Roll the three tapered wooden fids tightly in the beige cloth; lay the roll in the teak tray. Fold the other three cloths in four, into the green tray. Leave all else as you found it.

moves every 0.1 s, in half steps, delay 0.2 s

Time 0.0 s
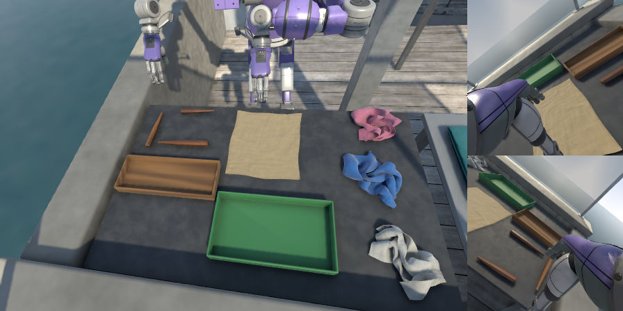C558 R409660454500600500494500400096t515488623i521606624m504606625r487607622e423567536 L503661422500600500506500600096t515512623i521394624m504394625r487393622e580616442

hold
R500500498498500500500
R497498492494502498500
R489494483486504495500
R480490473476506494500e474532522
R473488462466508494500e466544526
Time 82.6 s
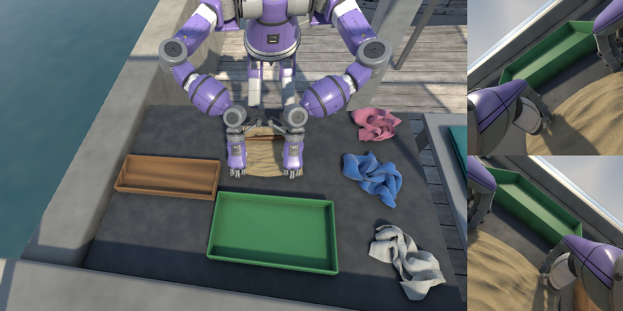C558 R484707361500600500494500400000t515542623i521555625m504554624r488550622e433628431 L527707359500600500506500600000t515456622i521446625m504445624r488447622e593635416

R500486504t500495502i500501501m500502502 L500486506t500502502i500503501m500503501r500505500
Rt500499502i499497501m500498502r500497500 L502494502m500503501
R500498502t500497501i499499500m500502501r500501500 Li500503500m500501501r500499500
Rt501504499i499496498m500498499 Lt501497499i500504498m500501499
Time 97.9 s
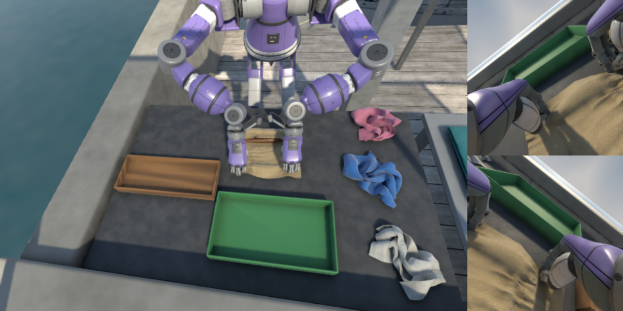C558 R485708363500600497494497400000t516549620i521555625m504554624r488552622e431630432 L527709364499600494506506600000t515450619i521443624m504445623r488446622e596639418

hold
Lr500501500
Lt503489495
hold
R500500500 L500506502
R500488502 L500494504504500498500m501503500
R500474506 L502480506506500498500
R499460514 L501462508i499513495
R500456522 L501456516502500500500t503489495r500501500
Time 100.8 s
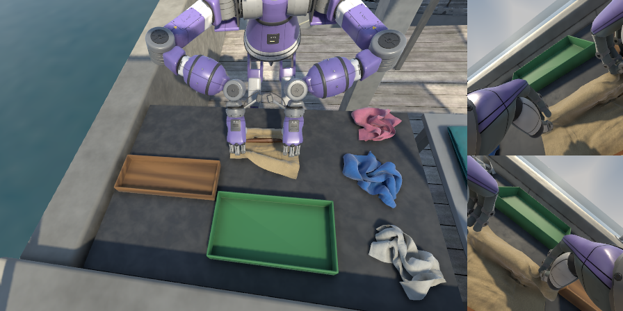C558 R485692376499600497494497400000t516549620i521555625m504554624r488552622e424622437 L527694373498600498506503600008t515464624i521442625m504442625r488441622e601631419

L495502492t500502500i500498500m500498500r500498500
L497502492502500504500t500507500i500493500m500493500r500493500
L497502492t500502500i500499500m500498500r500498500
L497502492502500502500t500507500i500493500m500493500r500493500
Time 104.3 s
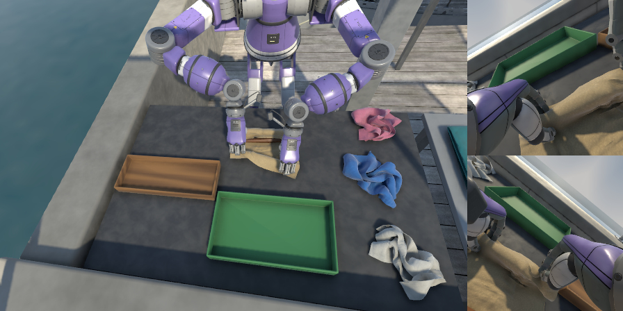C558 R485692376499600497494497400000t516549620i521555625m504554624r488552622e424622437 L522707366489599506506495600033t515476624i521429625m504426625r487428622e597639418

Lt501489498i500506499m500503500
Lt502481495i500511498m500505499r500504500
Lt502480494i500512497m500506498
Lt501485496i500509498m500506499r500503500
Li500506499m500505499r500504500
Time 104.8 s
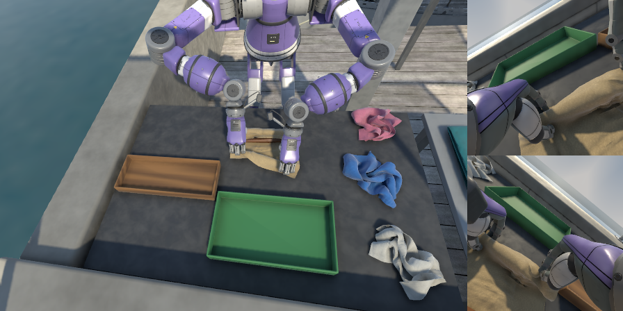C558 R485692376499600497494497400000t516549620i521555625m504554624r488552622e424622437 L522707366489599506506495600022t516468622i521434624m504429625r487431622e596639418

Lt500495500i500504500m500504500r500504500
Lt500495499i499505499m500504500r500505500
L500500498t500494498i499506498m500504500r500504500
Lt500493498i499508498m500504500r500504500
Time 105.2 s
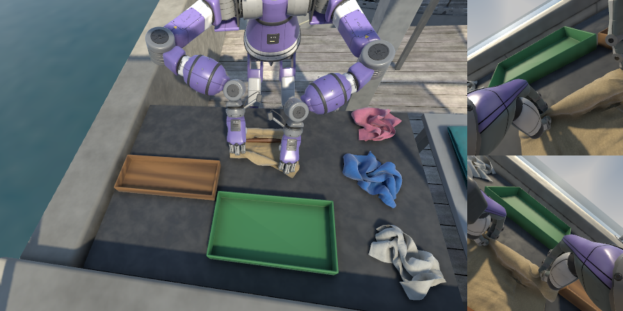C558 R485692376499600497494497400000t516549620i521555625m504554624r488552622e424622437 L522707366489599506506495600002t517456619i521441623m504436623r487435622e596639418

Lr500503500
Lt501492497i500509498m500503500r500503500
Lt501490496i500510497m500503499r500503500
Li500511496m500503499
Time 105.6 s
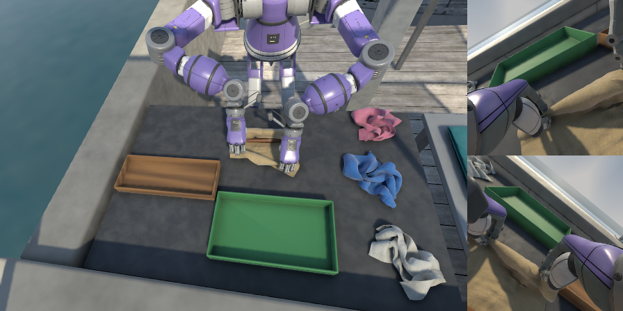C558 R485692376499600497494497400000t516549620i521555625m504554624r488552622e424622437 L522707366489599506506495600000t517455620i520441624m504440623r487440622e596639418

Lr500502500
L500500498t501489496m500502500
Li499511496
Li499512496m500502500r500501500
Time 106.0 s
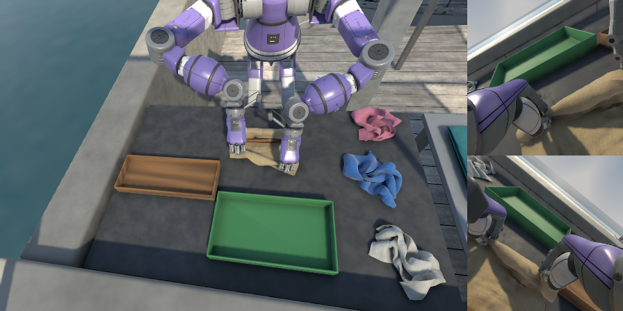C558 R485692376499600497494497400000t516549620i521555625m504554624r488552622e424622437 L522707366489599506506495600000t517455621i521441625m504442623r487443622e596639418

Lt501489495m500503499r500502500
Lt501488495i500513496
hold
Li499513495
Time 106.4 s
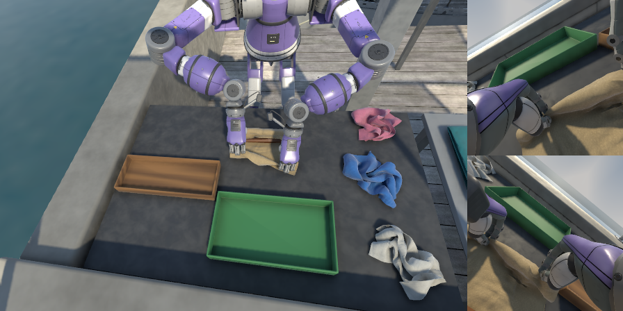C558 R485692376499600497494497400000t516549620i521555625m504554624r488552622e424622437 L522707366489599506506495600000t517455621i521441625m504443623r487445622e596639418

Li499514495m500503499r500501500
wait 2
L500494502t501487494
L502484506
L503476510
L503472514498500502500
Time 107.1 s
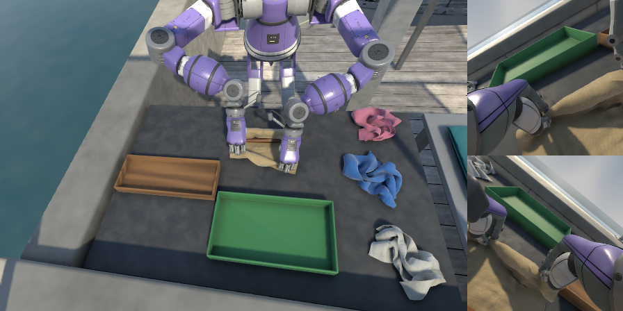C558 R485692376499600497494497400000t516549620i521555625m504554624r488552622e424622437 L522707366489599506506495600000t517455621i522442625m504445623r487446622e596639418

L503472518
L502474522
L502476524498500500500
L502478524
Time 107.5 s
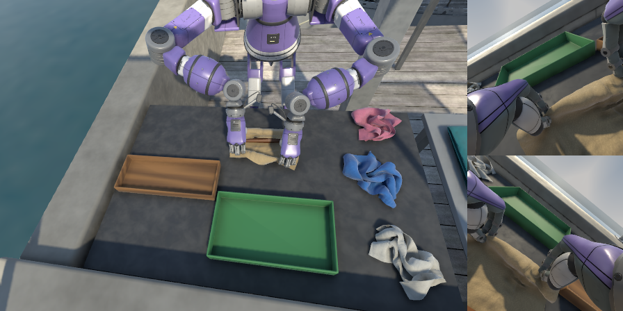C558 R485692376499600497494497400000t516549620i521555625m504554624r488552622e424622437 L523701369488599505506496600000t517455621i522442625m504445623r487446622e599637419

L504480526496500500500e514486503
L504482528496500500500
L502488522498500500500
L501492514498500500500
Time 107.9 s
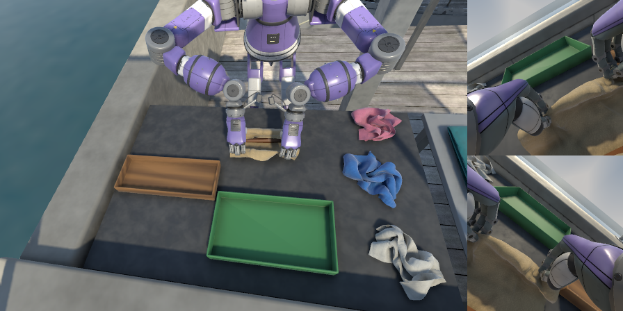C558 R485692376499600497494497400000t516549620i521555625m504554624r488552622e424622437 L523697373488599503506498600000t517455621i522442625m504445623r487446622e603634420

hold
L500500504
hold
hold
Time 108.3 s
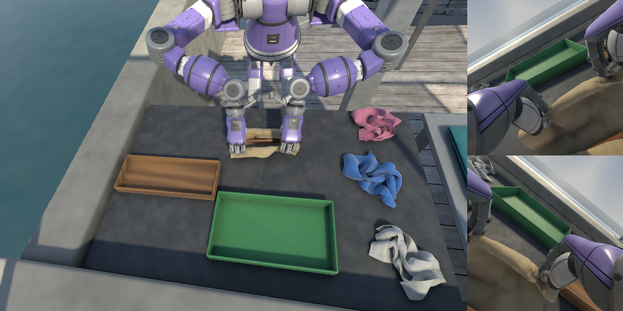C558 R485692376499600497494497400000t516549620i521555625m504554624r488552622e424622437 L524695378488599501506500600000t517455621i522442625m504445623r487446622e604634420

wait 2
B499500500
B490500500
B475500500
B461500500
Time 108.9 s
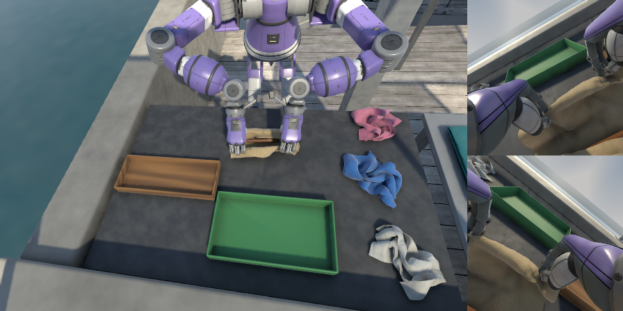C558 R485692376499600497494497400000t516549620i521555625m504554624r488552622e424622437 L524695378488599501506500600000t517455621i522442625m504445623r487446622e604634420

B456500500
B461500500
B476500500
hold
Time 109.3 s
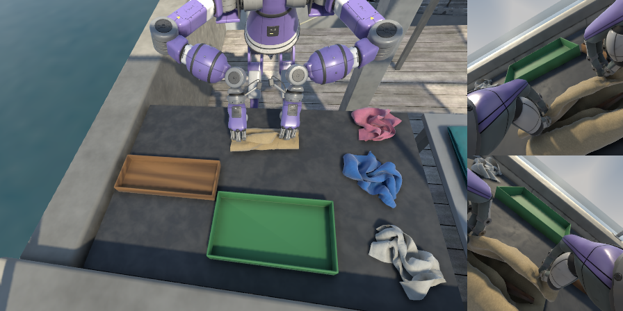C558 R486692390499600497494497400000t516549620i521555625m504554624r488552622e425622451 L525694392488599501506500600000t517455621i522442625m504445623r487446622e605634434

hold
hold
hold
hold
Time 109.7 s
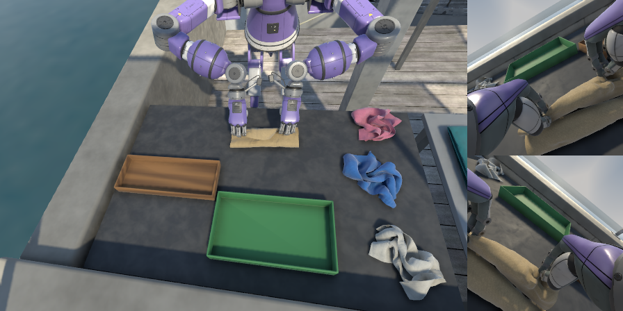C558 R487693396499600497494497400000t516549620i521555625m504554624r488552622e425622457 L525695398488599501506500600000t517455621i522442625m504445623r487446622e605634441

hold
hold
hold
hold
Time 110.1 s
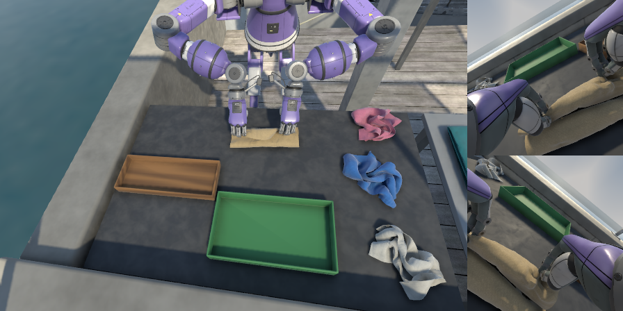C558 R487692396499600497494497400000t516549620i521555625m504554624r488552622e425622457 L525695398488599501506500600000t517455621i522442625m504445623r487446622e605634440

R501500508498500498500 L500500506496500500500
R501500518494500498500 L501500512494500502500
R500500526492500497500 L503500518490500501500
R502500530490500495500 L503498520488500501500
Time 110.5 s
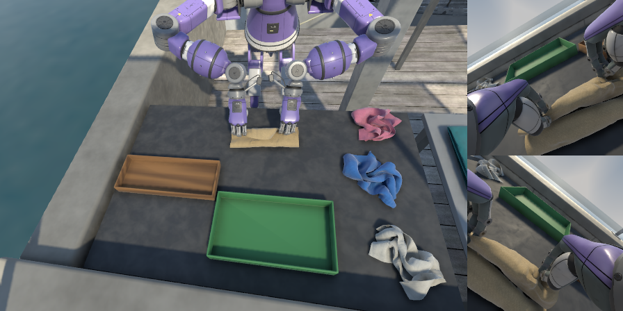C558 R487692396500600496494496400000t516549620i521555625m504554624r488552622e425622457 L525695398488599500506501600000t517455621i522442625m504445623r487446622e605634440

R502502532490500495500 L500500522488500499500
R502504534490498497500 L500502522488500499500
R500504534488498497500 L502502522486500501500
R500504534488500497500 L504500522486500501500
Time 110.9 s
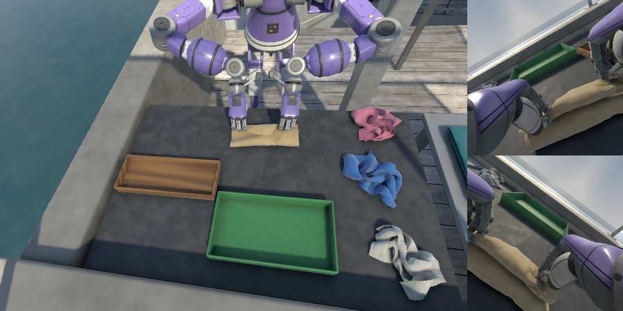C558 R487693403503599489493489401000t516549620i521555625m504554624r488552622e421624461 L526694402488599491506510599000t517455621i522442625m504445623r487446622e607636442

R502506534488500497500e489512513 L502502524486500501500
R502508532486500497500 L500504522486500501500
R502512530486498497500 L500508522486500501500e500512502
R502514532488498497500 L500510522488500501500
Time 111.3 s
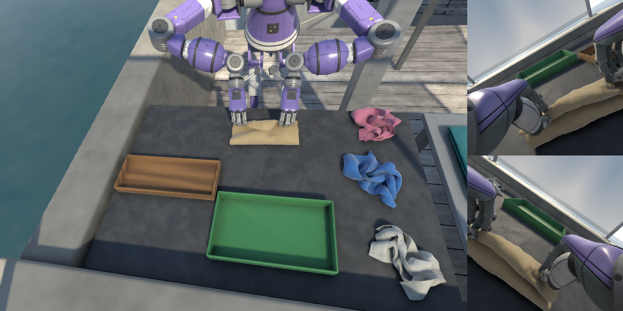C558 R487693409504598481494481402000t516549620i521555625m504554624r488552622e418628464 L526694406487597481506520598000t516455621i522442625m504445623r487446622e609639443

R500516530488500499500 L501512520488500499500
R500516528486500499500 L503512520488500499500
R502514522488500499500 L501512516490500501500
R501508514 L501506510494500502500
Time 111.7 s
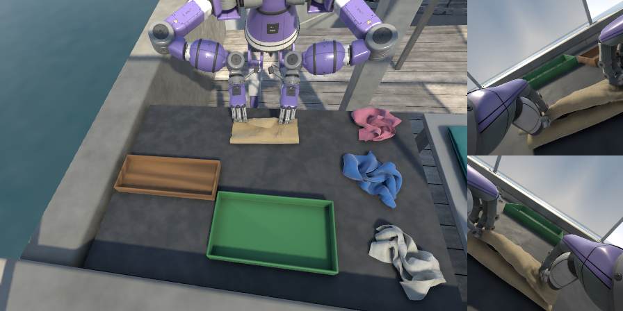C558 R488696416506595470494470405000t516549620i521555625m504554624r488552622e416633467 L526697411486595471506530595000t516455621i522442625m504445623r487446622e609642444

R500504506498500500500 L500504506
hold
hold
hold
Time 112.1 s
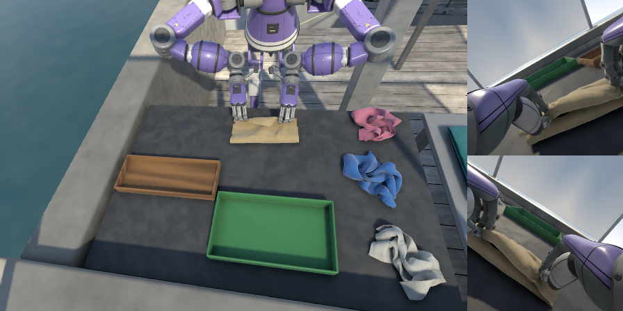C558 R488698419506594466494466406000t516549620i521555625m504554624r488552622e415636469 L527698413486593467506534594000t516455621i522442625m504445623r487446622e609645445

hold
R500498494 L500500494
R501498488504500498500e502486494 L499498488504500500500
R499498480508500499500 L499498484506500498500
R498498476508500501500 L499498482508500499500
R500498476508500501500 L499498480508500499500
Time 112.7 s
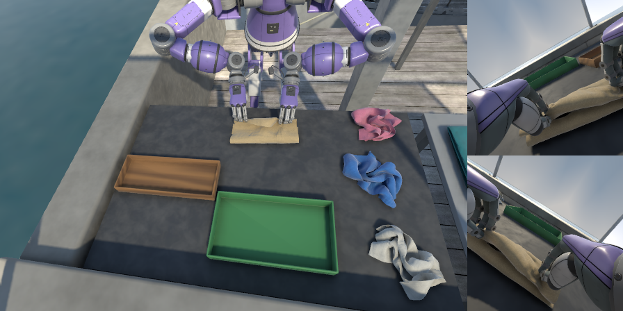C558 R488698417507594468494468405000t516549620i521555625m504554624r488552622e416635468 L526698411486594469506532594000t516455621i522442625m504445623r487446622e609644445

R500498478508500499500 L497496480508500501500
R498498476508500499500 L497498480508500501500
R498498476508500501500 L499498480508500501500
R498498476508500501500 L500498478508500501500e496482494
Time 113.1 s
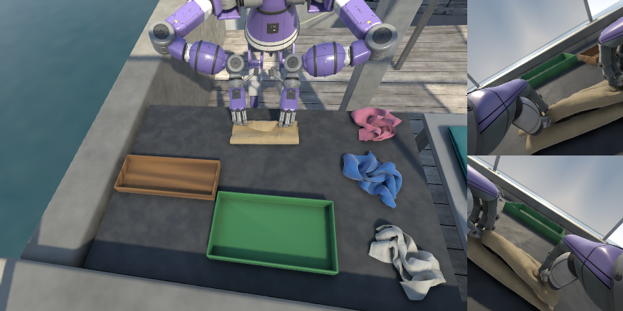C558 R488697412507596474494474404000t516549620i521555625m504554624r488552622e416632467 L526697407486596475506526596000t516455621i522442625m504445623r487446622e608642444

R500498476508500499500 L500500478508500499500e495482492
R500500476508500499500 L498500478510500499500
R500500476508500501500 L500500478510500499500
R498498476508500501500e507480488 L500498476508500501500
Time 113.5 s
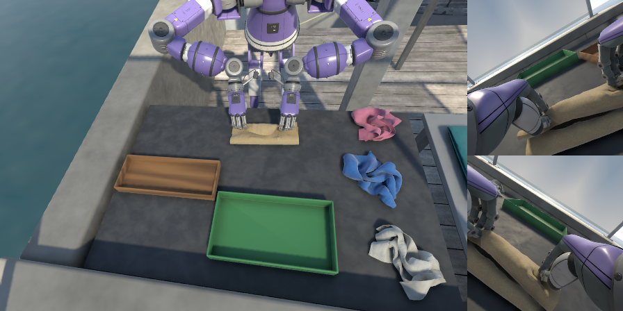C558 R487697407508598479494480402000t516549620i521555625m504554624r488552622e417630465 L526697403487597481506520598000t516455621i522442625m504445623r487446622e608639443

R498498476508500499500 L500500478506500500500
R498500476508500501500 L500500478508500501500
R500500476508500501500 L498500478508500501500
R500500476508500499500 L500500476508500499500r500501500
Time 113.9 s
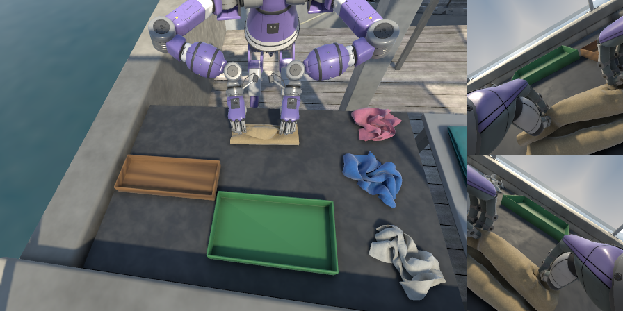C558 R487697402508599486494486401000t516549620i521555625m504554624r488552622e419627463 L526697398487598487506514599000t516455621i522442625m504445623r487446622e607637442

R500500478508500499500 L500500478508500499500
R499500484 L499500482
R499500488504500500500 L499500488502500500500
L500500494502500500500
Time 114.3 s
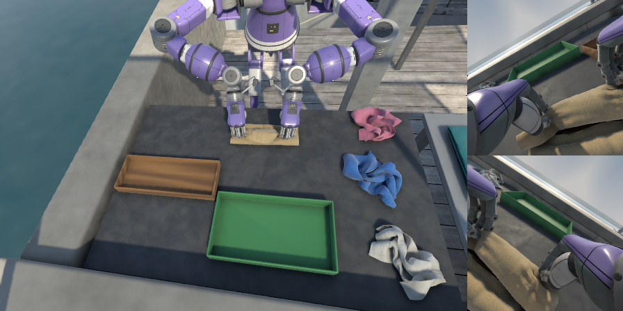C558 R487697397508599491494492401000t516549620i521555625m504554624r488552622e421626461 L525697394488599493506508599000t516455621i522442625m504445623r487447622e605636441

hold
hold
R500496494 L500498496
R499490486502500500500 L499494490502500500500
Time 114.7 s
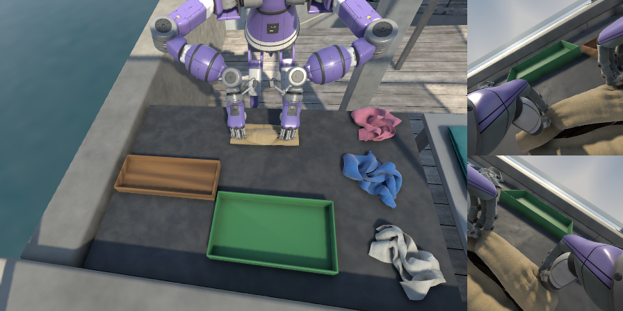C558 R487697396508599493494493400000t516549620i521555625m504554624r488552622e422625460 L525697393487599494506507600000t516455621i522442625m504445623r487447622e605636440

R500484478504500500500 L499490482504500500500
R500484476504500500500 L500490478506500500500e490484493
R498486472506500498500 L498492476506500498500
R498488470506500498500 L498492474506500498500
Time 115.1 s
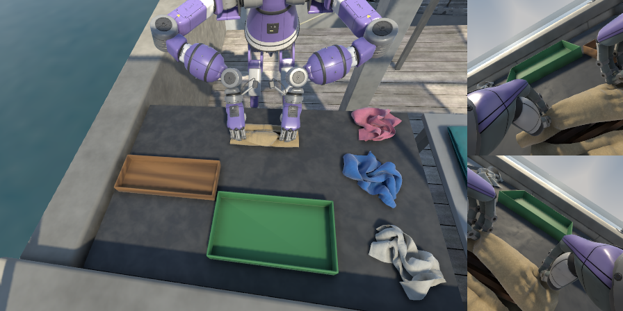C558 R487695393508600495494495400000t516549620i521555625m504554624r488552622e423624459 L525696390487599496506505600000t516455621i522442625m504445623r487447622e604635440

R498492470506500500500 L498496474506500500500
R498496468508500501500e517486485 L500498472508500501500
R498500468508500499500e523486482 L500500470508500499500
R498500468508500499500e521496483 L498502470508500499500
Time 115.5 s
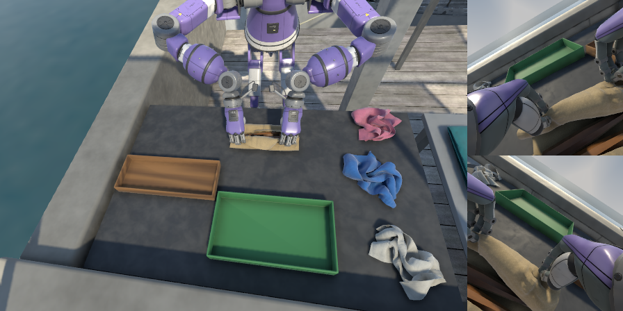C558 R486693387509600499494500400000t516549620i521555625m504554624r488552622e425622457 L525695385488599501506500600000t516455621i522442625m504445623r487447622e601632438

R498502468510500501500e523500484 L498502470508500501500
R498508470510500501500e525504482 L500508472510500501500
R500504476506500498500 L500504476508500501500
R499506484504500500500 L501506486
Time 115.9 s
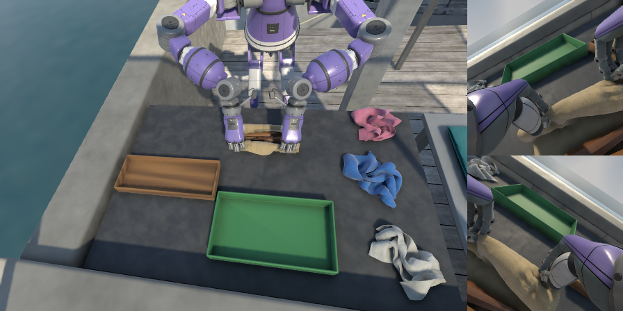C558 R486693381509599506494507400000t516549620i521555625m504554624r488552622e430620453 L524695379488599507506494600000t516455621i522442625m504445623r487447622e597632437

R501500492502500500500 L500502494
L500500498500500500500
hold
hold
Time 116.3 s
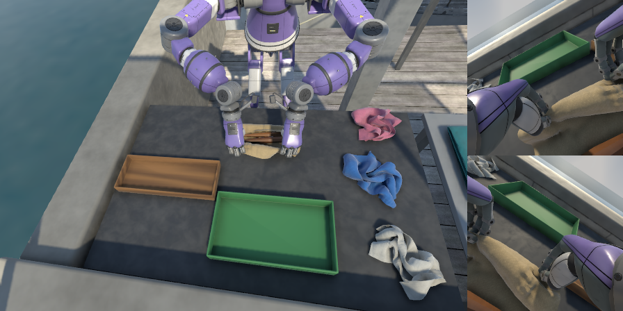C558 R486694377509599510494510401000t516549620i521555625m504554624r488552622e433621451 L524696376488599511506490599000t516455621i522442625m504445623r487447622e595632436

hold
R500496506 L500494506
R499490510498500500500 L501490510
R499484514 L501484514498500500500
R501482518496500500500 L501482516496500500500
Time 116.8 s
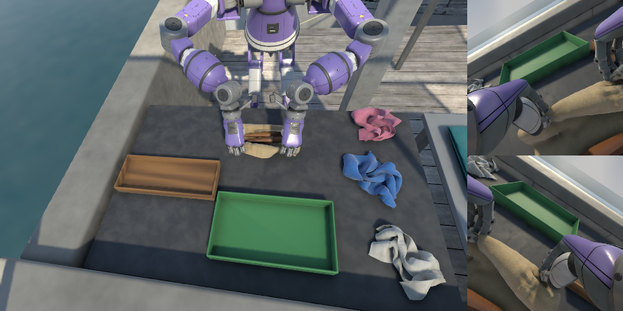C558 R486693378510599510494510401000t516549620i521555625m504554624r488552622e433621451 L524695377488599511506490599000t516455621i522442625m504445623r487447622e595632436

R503480520 L501480518496500500500e514484503
R501480520496500502500 L501482520496500500500
R501480520496500502500 L501482518496500500500
R501482520496500500500 L503484518496500500500
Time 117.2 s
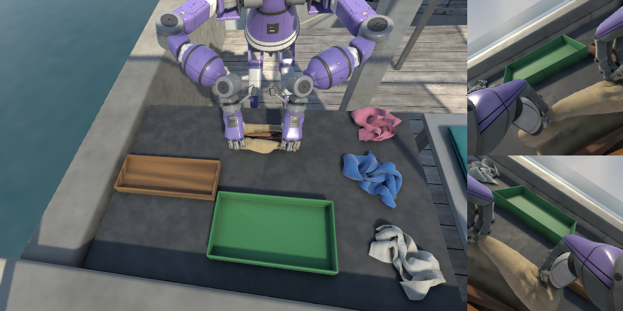C558 R486689382509599507494507400000t516549620i521555625m504554624r488552622e430619453 L525691380488599508506493600000t516455621i522442625m504445623r487447622e597630436

R501482520496500500500 L501484518496500502500
R500482522494500500500 L501484520494500502500
R500482522494500500500e483486515 L501484520494500500500
R502482522494500500500 L501484520494500500500
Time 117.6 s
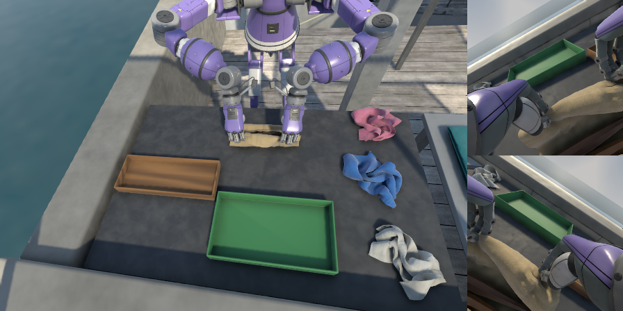C558 R486685386509600503494504400000t516549620i521555625m504554624r488552622e427617456 L525688384488599504506496600000t516455621i522442625m504445623r487447622e601628437

R502482522494500502500 L501486518494500500500
R502480522494500502500 L501486518494500502500e510486505
R500484522494500500500 L501488520494500502500e508490505
R501484520492500499500 L501488518492500499500
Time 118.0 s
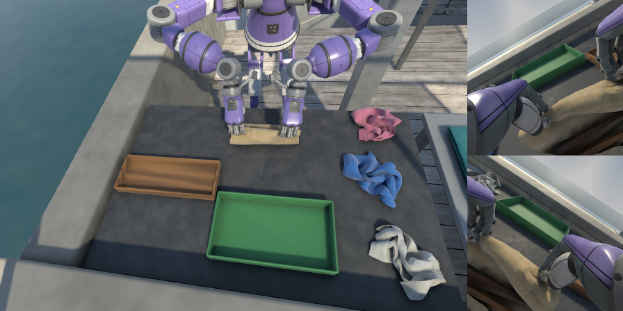C558 R486682390509600499494499400000t516549620i521555625m504554624r488552622e424615459 L525685387488599500506501600000t516455621i522442625m504445623r487447622e603627438

R501490518 L501492516494500500500
R501492512496500502500 L501494510496500500500
hold
R500498502
